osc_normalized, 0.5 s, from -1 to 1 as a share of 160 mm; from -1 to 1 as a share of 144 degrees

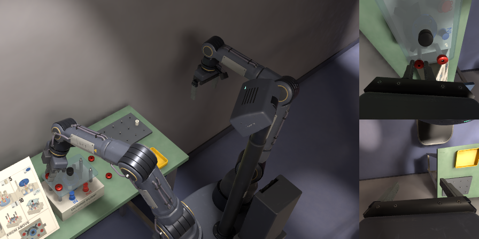R 396 -243 256, 0 0 -100, 0 100 0, 110. L 471 438 147, 9 29 -95, -95 31 0, 25. Base. Camera -464 889 1479, 46 -54 -71, -67 -73 12

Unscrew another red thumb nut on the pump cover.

[0.000, 0.000, 0.000, 0.000, 0.000, 0.000, -1.00, 0.021, 0.010, 0.002, 0.001, 0.003, 0.436, 0.99, 0.000, 0.000, 0.000]
